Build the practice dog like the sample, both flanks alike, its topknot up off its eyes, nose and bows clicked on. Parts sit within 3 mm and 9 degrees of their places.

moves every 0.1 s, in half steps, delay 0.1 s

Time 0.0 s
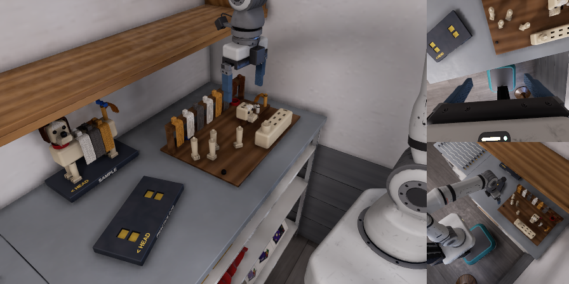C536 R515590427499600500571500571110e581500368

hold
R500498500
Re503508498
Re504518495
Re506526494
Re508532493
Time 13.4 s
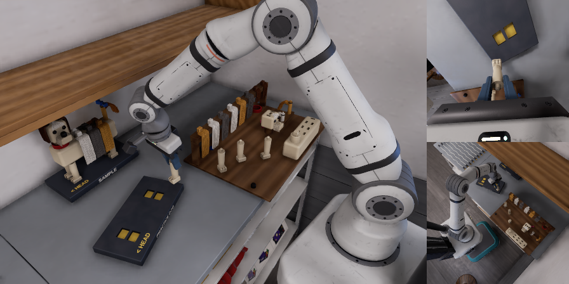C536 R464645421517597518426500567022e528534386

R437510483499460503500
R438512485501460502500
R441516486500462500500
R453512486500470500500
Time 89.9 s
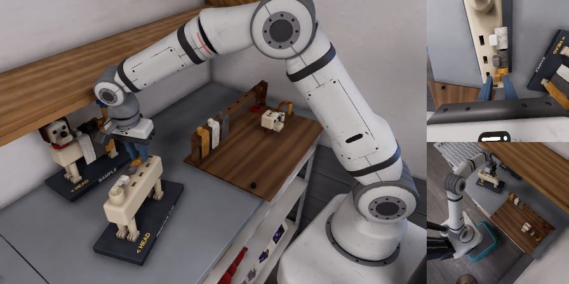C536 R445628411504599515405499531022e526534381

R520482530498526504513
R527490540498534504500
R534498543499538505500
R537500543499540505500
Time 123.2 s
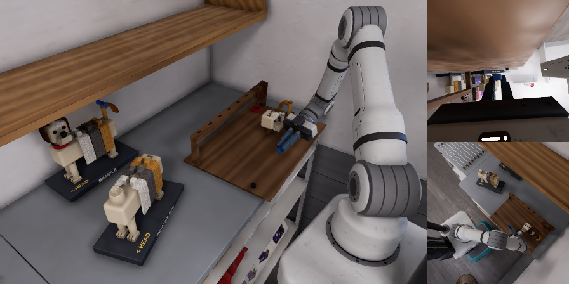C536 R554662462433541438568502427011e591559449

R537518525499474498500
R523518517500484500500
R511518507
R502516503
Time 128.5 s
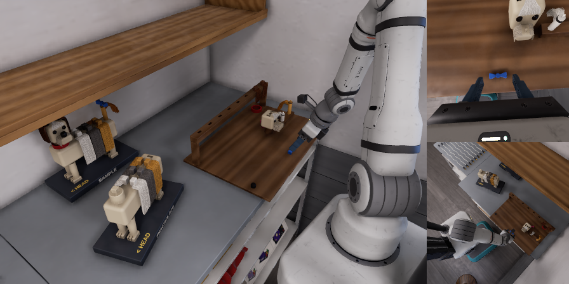C536 R567662467463589527558500581062e587526412

R491526508
R488534511
R488530511
R491520505
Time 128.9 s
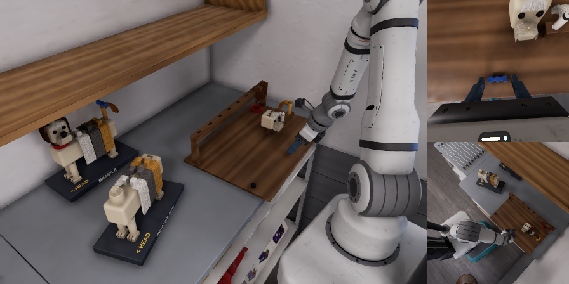C536 R565667469462589527558500581056e586528417

hold
hold
R500498500500500500476
hold
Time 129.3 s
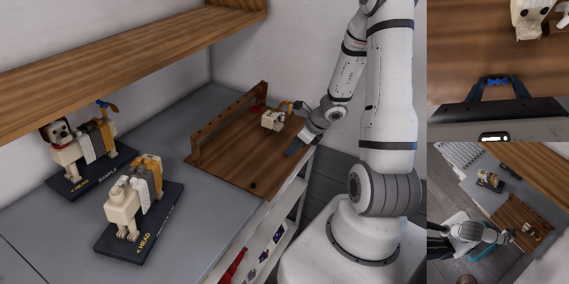C536 R564669469462589527558500581056e586530420

hold
hold
hold
hold
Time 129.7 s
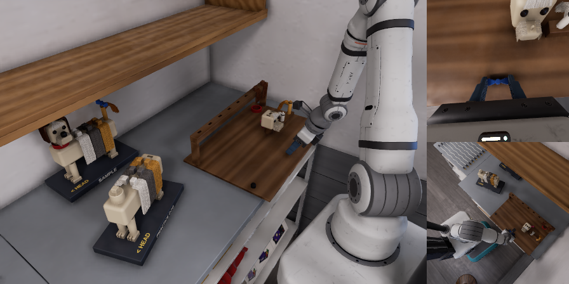C536 R564669470462589527558500581043e586530420

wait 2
R502488508
R505476520
R510466545
R514462568503500501500
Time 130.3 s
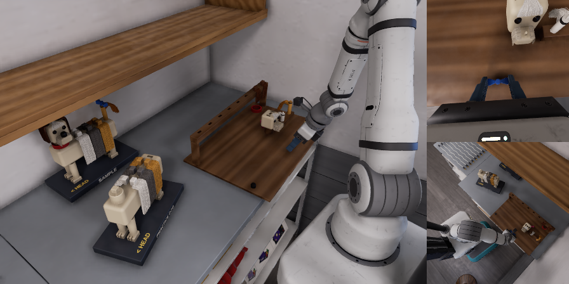C536 R565666472462589527558500581043e586529418

R517454589
R518450596
R519448600
R518450603500500500500
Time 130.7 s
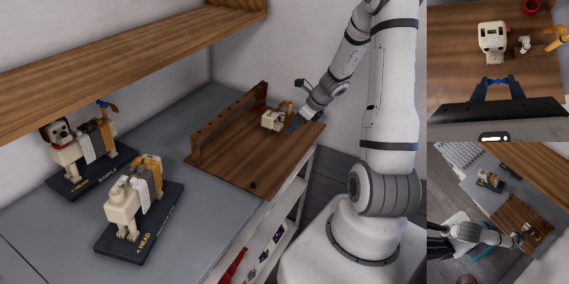C536 R568656490462588528558499582043e587529418

R514450605
R512454604
R510466601499500498500
R510478593
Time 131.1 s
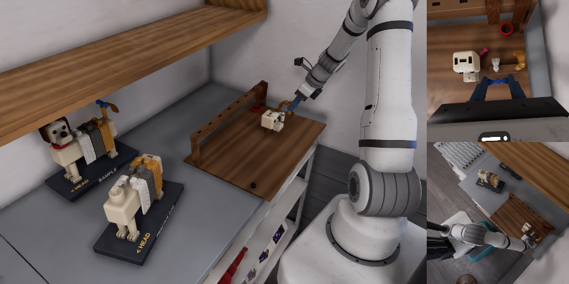C536 R571647511462588527558499582043e588533424

R506492578
R504500555500500500500
R501504530
hold
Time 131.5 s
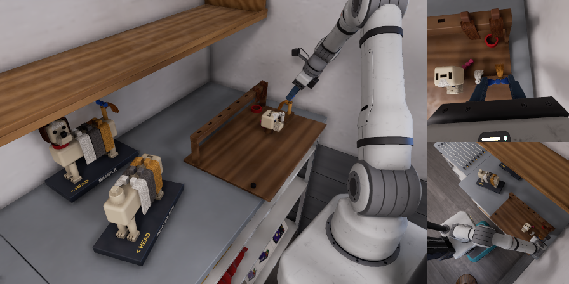C536 R572645525463589526557500582043e589540432

R500500500
hold
R500502500
R500510500
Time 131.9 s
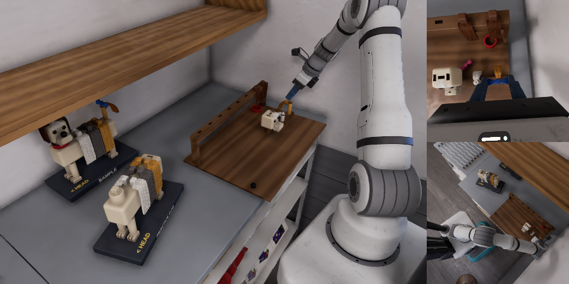C536 R572645526463589526557500582043e589541433

R502516499501500502500
R502518499
R502514499
R500512500
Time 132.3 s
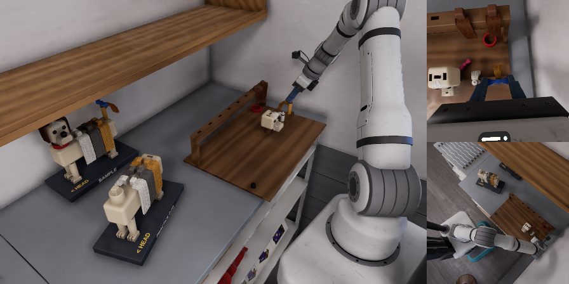C536 R572649526462589527557500582043e589542435

R498512501
R498514501
R498516501
hold
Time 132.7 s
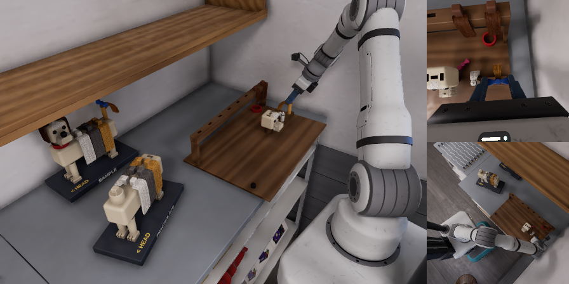C536 R572650526462588527558500582043e589543436

hold
R498508501
R498500501
R499492498
R501486497
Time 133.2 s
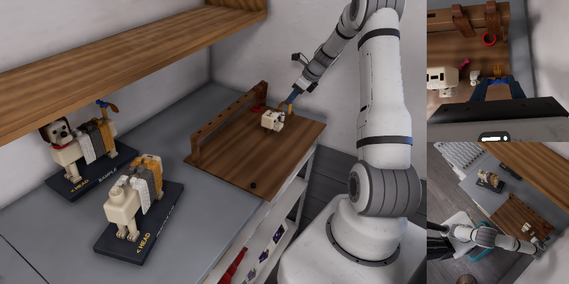C536 R572650526462589527558500582043e589543436

R501486497
hold
hold
hold
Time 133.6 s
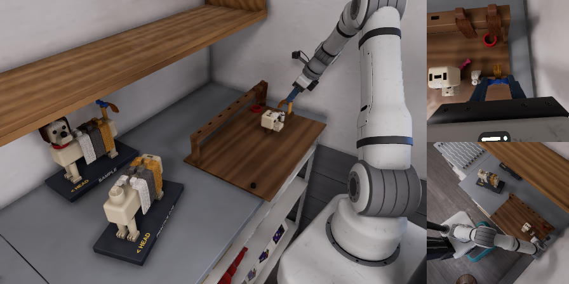C536 R572648526462589527557500582043e589542434

R500484500
R497468499
R486452492502506499500
R470446485501512497500
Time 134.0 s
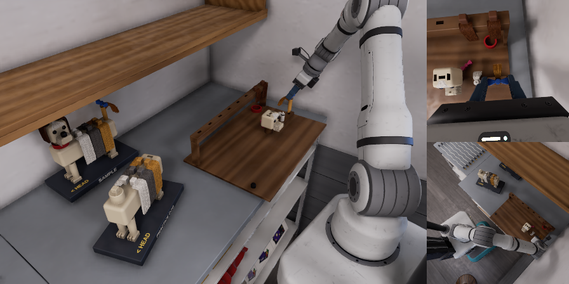C536 R572644526462589527558500582043e589540433

R452434472501520497500
R440430463500524496500
R430436450498524497500
R423448443499524498500
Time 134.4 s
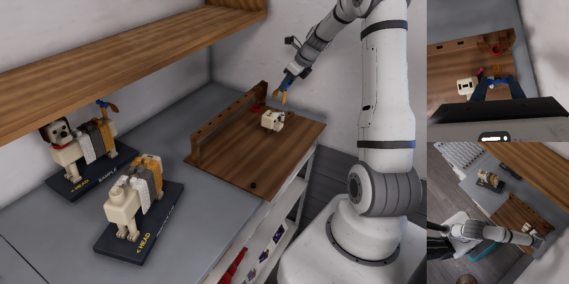C536 R561631520469589532569498572043e584532422

R420460438497524499500
R417468432497524499500
R416476431497524499500
R418480430497524499500
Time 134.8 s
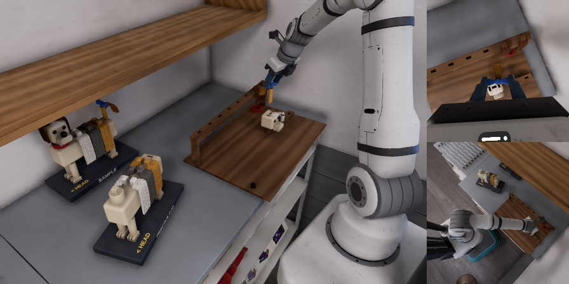C536 R545623506475590536580498560043e577524408

R417482428497522502500
R417484428497522502500
R417486428497524502500
R417486428498524501500
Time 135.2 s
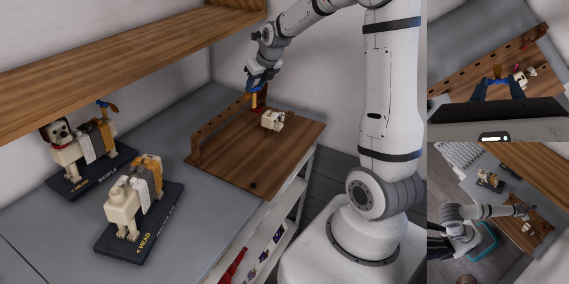C536 R528620491481591538589499546043e572520396

R419486427498522501500
R419486427498522501500
R419488427498522501500
R417490428499524503500
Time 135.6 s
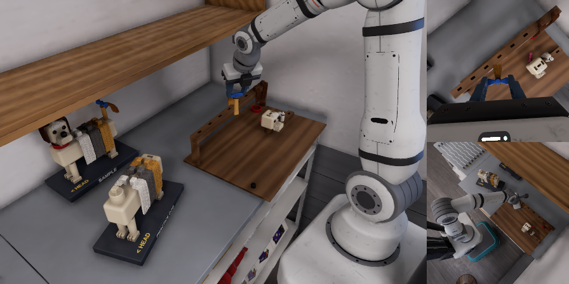C536 R511617476487591540595499532043e568518388

R416490426499524503500
R418490425499524503500
R419490427501522502500
R419490427501522502500
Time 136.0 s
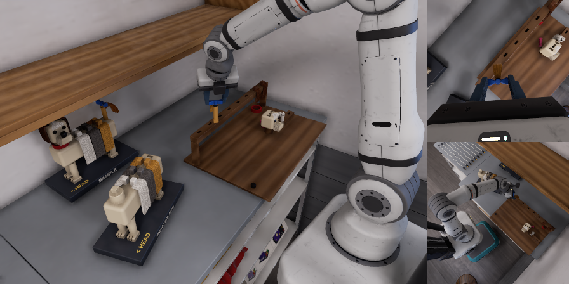C536 R495615461493591541599500516043e563518384

R419490427500524500500
R419492424500524500500
R419494424503522501500
R419494424503522501500
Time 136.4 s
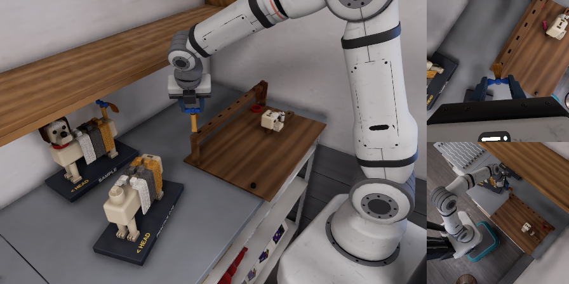C536 R478613445500590543600500499043e555520382

R420494426503524501500
R420496426503524501500
R423498427503522501500
R427498429503520501500
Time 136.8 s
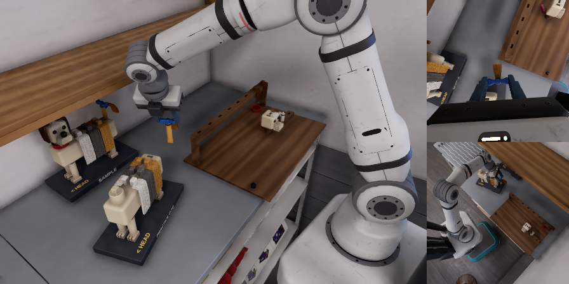C536 R462612430507589544598500483043e543525380

R442500443500516500500
R459502461500512500500
R480502481
R493500492
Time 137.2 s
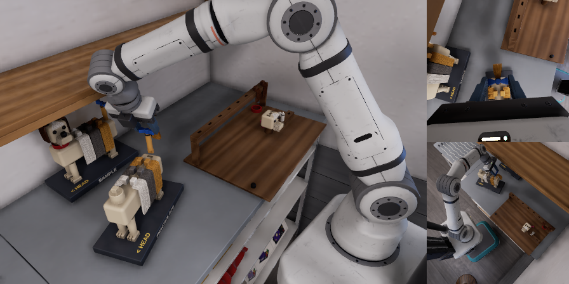C536 R451612419512589544596500472043e532530377

hold
hold
hold
R500510500
R500518500
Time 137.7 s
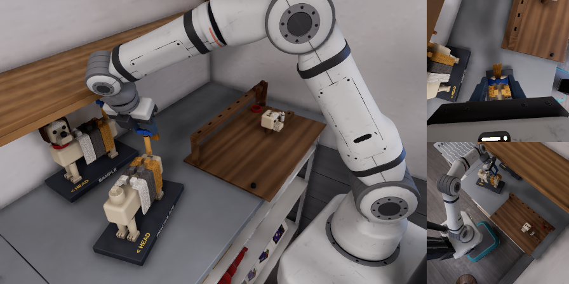C536 R451612418512589544596501472043e531531377

R500520500
R500514500
R501514502
R501518502
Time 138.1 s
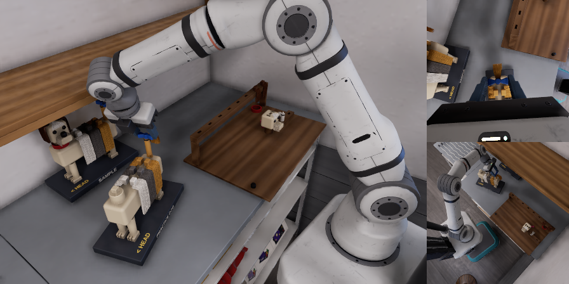C536 R451616419512589544596501472043e530531377

hold
R502504499
hold
hold
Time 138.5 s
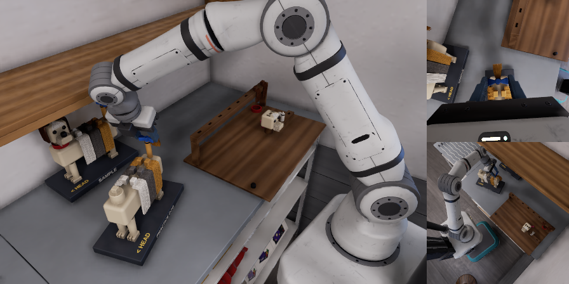C536 R451618419512589544596501472043e529532377

R500500500500502500510
R500500500500502500509
hold
hold
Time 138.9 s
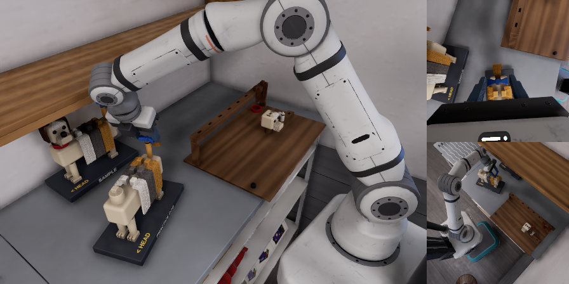C536 R451618419512589544596501471053e529532377

hold
R500486500
R502472503500498500500
R513472511498500501500
R527482523497502502540
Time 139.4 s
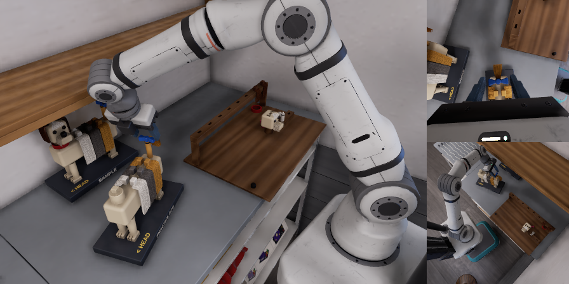C536 R451615419512589544596501472052e530531377

R546496540495504503540
R564504555491506505540
R580514562489508504538
R585520567489508504500
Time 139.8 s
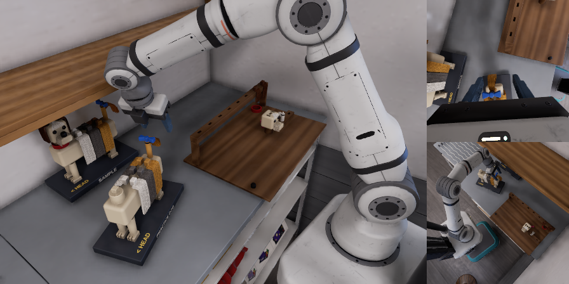C536 R459614426511591540595502470067e537527380

R585526567490508503500
R585528564490508503500
R585528564489508504500
R585528564490508506500
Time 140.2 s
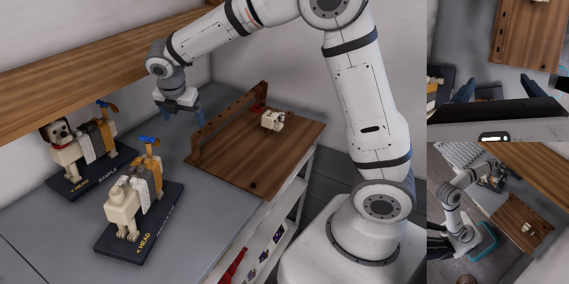C536 R476619440511594532593502464096e546524385

R584530565490508506500
R583530563490508503500
R584530565490508503500
R585530564490508503500
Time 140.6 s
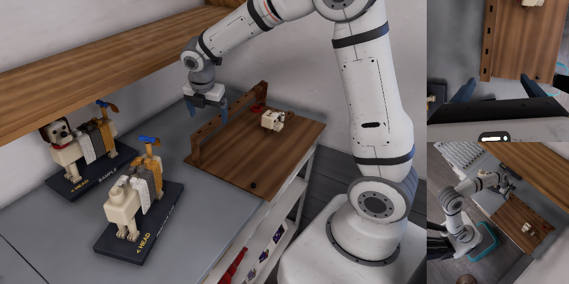C536 R493625454508597524591503459096e553523390

R585532564491508505500
R583530563491508505500
R584532562490508503500
R585530564490508503500
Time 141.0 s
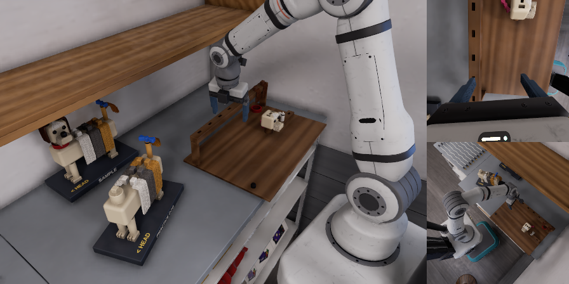C536 R511631467506598517589503454096e558523397

R585532564491510505500
R585530564491510505500
R584530562491508505500
R584530562491508505500
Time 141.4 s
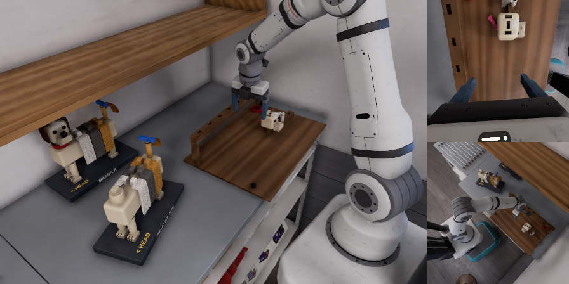C536 R528638480504599510585502448096e562526407

R583530560491508505500
R580526558490508503500
R564522546492506502500
R545516534497504502500
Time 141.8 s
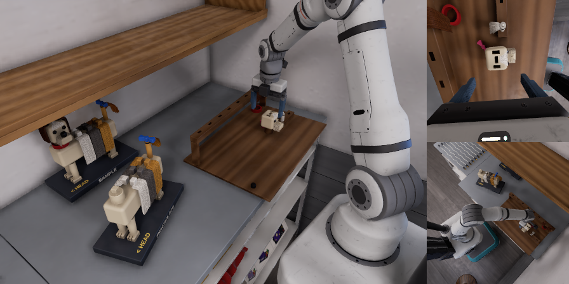C536 R545644493500600503582501443096e568531419

R523508517498502501500
R508502507
hold
hold
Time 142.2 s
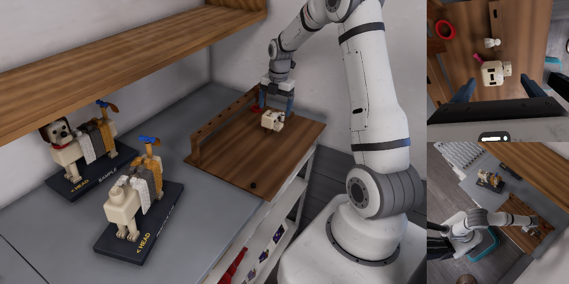C536 R551646498499600500581501442096e570534423

hold
hold
R500514500500500500494
R500528500
R500540500
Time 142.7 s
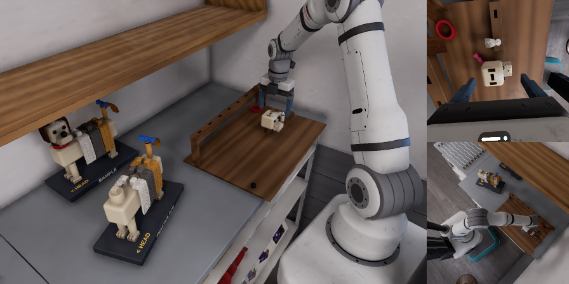C536 R551647498500600501581501442094e570534424

R500544500
R500544500
R500542500
R500540500
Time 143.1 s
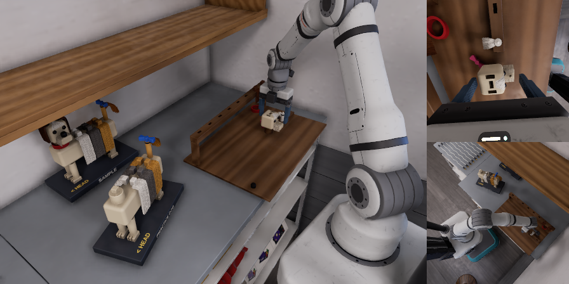C536 R551656498500600500581501442090e569537428

R500534500
R500520500
R500506500
hold
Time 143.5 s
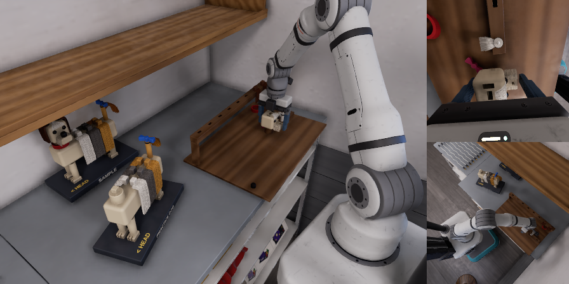C536 R551662498500600500581501442090e568540431

R502500499500498500476
hold
R500500500500500500500
hold
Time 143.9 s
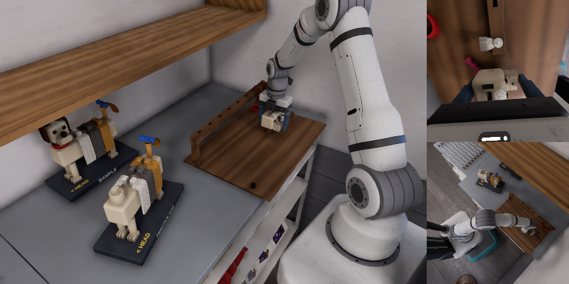C536 R551663498500600501582501442083e568540431

hold
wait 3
R500486500
R499474498
R494470490
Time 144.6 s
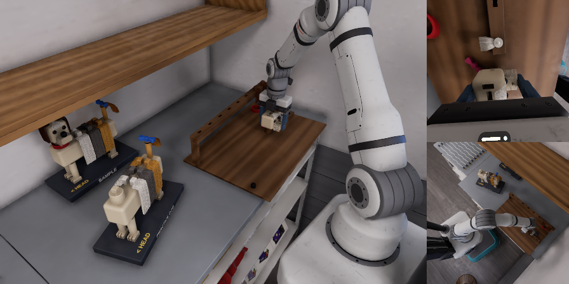C536 R551662498500600500581500442078e568540431

R485476478
R472486463
R461496453498500501500
R458512451
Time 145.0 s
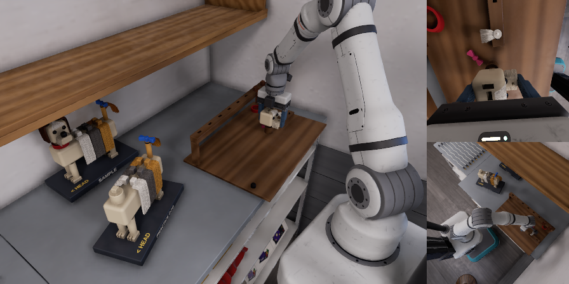C536 R548657494500600501581501442078e568536426

R457526453
R456540456500500500500
R459544457
R470540469
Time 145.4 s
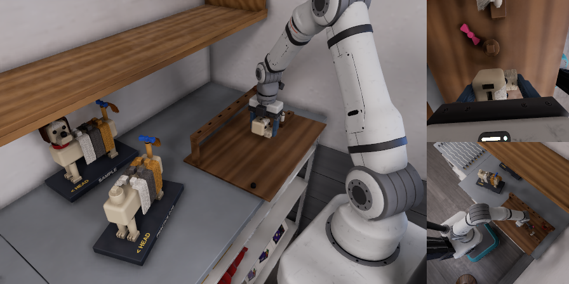C536 R539662484500600500581500442078e563536424

R482532480500502500500
R493524492
R498516497
R500508500
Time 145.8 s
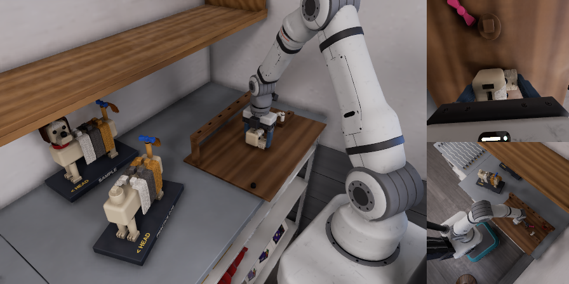C536 R535669479500600500581500441078e559538425

hold
R500500500500500500500
hold
R500500500500500500510
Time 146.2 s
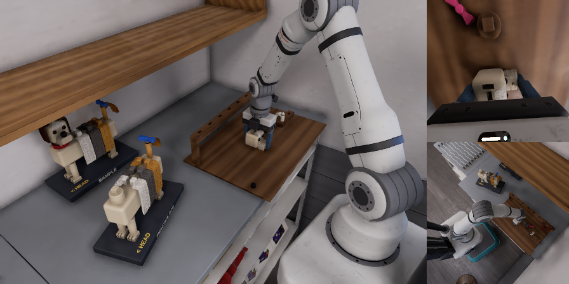C536 R535670479500600500581501441078e559538426

R500500500500500500509
hold
hold
R500496500
R500480500
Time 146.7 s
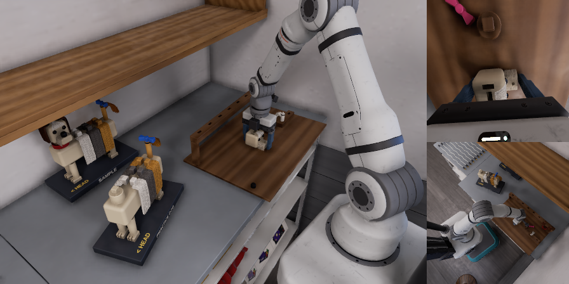C536 R535670479500600500581500441087e559539426

R500460500
R500440500
R499434498500500500460
R494444490500496500460
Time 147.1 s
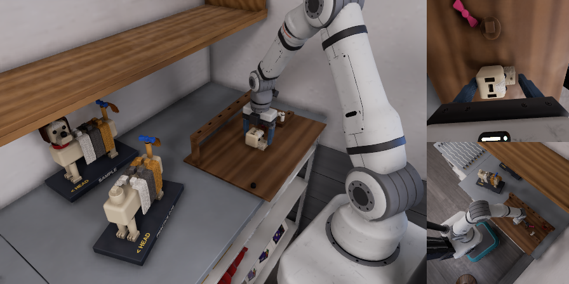C536 R535663479500600500581501441087e560535422

R490460478500490500460
R483476454500480500500
R480488433500470500460
R481502412500464500467
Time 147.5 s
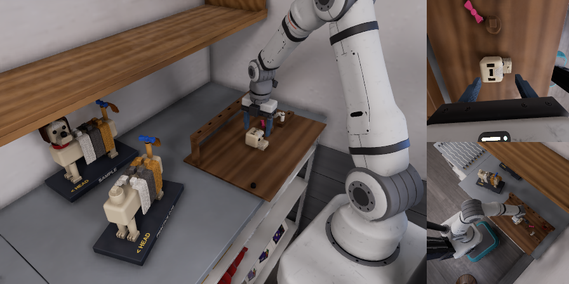C536 R533654475499600501585501447068e562530414

R484514405500462500500
R487520401500460500500
R486520400500458500500
R488520399500458500500
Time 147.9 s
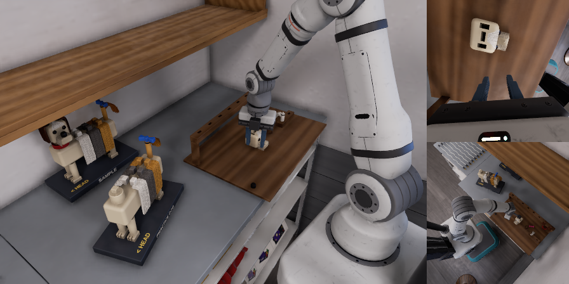C536 R529656456500600501596501471035e561525405

R489520400500460500500
R488520403497462499500
R488518408497464499500
R489514425498470501500
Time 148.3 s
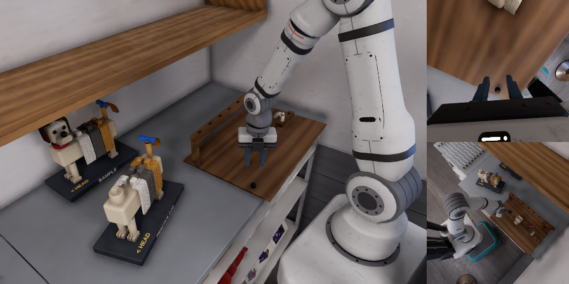C536 R527660436500600501600500500035e559523397

R494510446498478501500
R498506473500488500500
R499502491
hold
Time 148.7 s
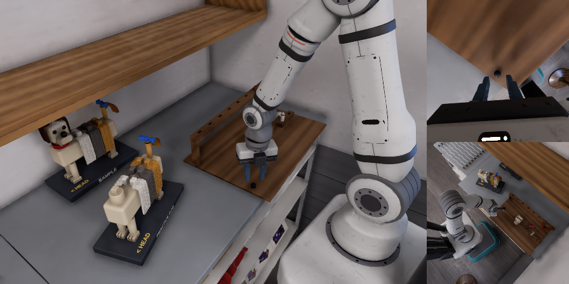C536 R525663424500600501599500516035e557522393

hold
R498514501498500501494
R498528501
R500538500
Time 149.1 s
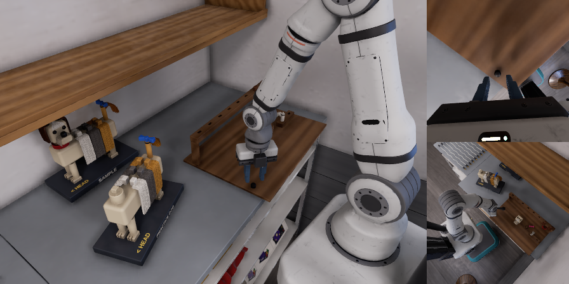C536 R525663424499600501599501517035e557522393

R500534500
R500522500
R500508500
hold
